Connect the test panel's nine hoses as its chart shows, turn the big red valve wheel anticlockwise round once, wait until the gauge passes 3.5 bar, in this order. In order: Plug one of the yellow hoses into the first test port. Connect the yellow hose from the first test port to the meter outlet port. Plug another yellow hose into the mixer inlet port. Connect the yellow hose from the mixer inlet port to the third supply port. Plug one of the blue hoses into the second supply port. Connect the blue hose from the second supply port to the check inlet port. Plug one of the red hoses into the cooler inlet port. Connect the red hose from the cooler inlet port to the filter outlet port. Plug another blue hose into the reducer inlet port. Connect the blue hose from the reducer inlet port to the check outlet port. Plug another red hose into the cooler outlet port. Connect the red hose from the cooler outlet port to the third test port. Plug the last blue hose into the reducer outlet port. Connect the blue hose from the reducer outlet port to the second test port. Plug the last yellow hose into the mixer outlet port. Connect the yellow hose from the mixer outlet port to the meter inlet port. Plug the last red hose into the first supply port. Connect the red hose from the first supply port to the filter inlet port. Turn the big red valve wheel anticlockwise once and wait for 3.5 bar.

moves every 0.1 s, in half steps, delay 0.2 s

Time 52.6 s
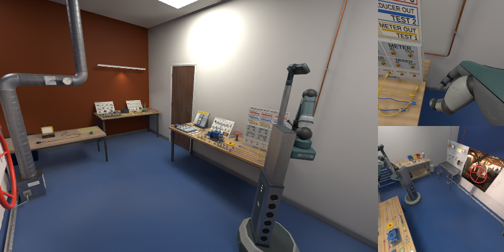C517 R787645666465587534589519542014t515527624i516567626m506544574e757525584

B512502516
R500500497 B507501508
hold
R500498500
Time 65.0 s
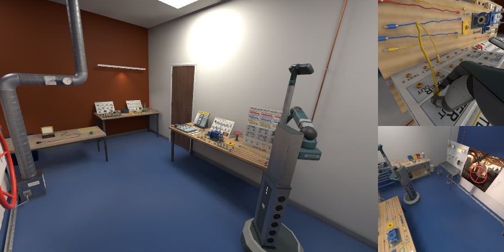C517 R797670723567570524433544560004t516534624i516559625m506545563e765569625

R507500504t501518494i503481493
R509500506t501521493i504478491
Rt501523491i505476489
Rt501526489i505473487
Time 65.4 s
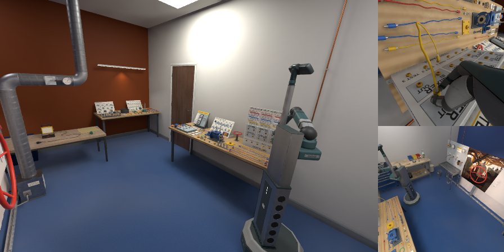C517 R798670723568570524433544560003t516534624i516559626m506545563e765569625

Rt501528487i506470485
hold
hold
Rt501527488
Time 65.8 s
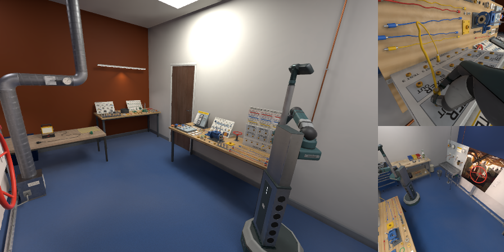C517 R798670723568570524433544560002t517535624i516559626m506545563e765570625

Rt501521492i504477490
R501500501t500507498i501492498
R499500501t500499500i500501500
R497500500503502500500t500497500i500503500
R494500497504504501500t500497500i500503500
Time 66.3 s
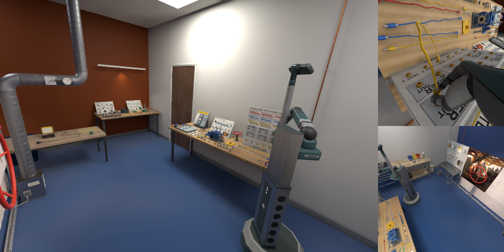C517 R798670723568570524433544560003t517534624i516560626m506545563e765569625

R489502492509506503500
R486502489510508504500i500502500m500499502
R486502486511508505500t499499500m500501504
R486504486510508504500m500500505
